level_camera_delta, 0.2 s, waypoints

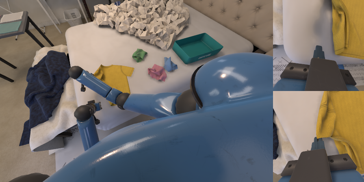R -364 612 426, -10 92 39, 98 3 19, 3. L -286 635 225, -13 87 48, 97 0 26, 0. Base. Camera 691, 0 88 48, 100 0 0

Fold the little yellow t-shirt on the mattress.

R491502495501501498499 L500500500500500500501 B500500500
